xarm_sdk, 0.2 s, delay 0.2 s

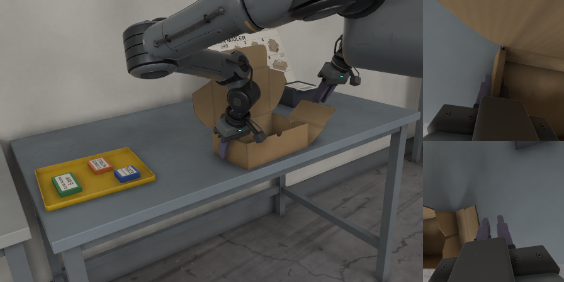R 526 -302 880, 45 18 -88, 4 -98 -18, 18. L 507 103 805, 45 2 -89, 4 -100 0, 14. Base. Camera -378 683 1264, 79 -48 -37, -54 -84 -6
right.set_servo_cartesian([525.6, -302.3, 880.1, -168.4, -26.5, -3.2])
right.set_gripper_position(165)
left.set_servo_cartesian([506.7, 103.3, 804.8, -179.9, -26.6, 2.5])
left.set_gripper_position(129)
base.move(0.0, 0.0, 0.0)

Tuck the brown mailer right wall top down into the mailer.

right.set_servo_cartesian([525.0, -300.5, 866.7, -168.5, -26.6, -2.8])
left.set_servo_cartesian([506.0, 103.5, 802.4, -180.0, -27.1, 2.4])
left.set_gripper_position(124)
base.move(0.0, -0.1, 0.0)
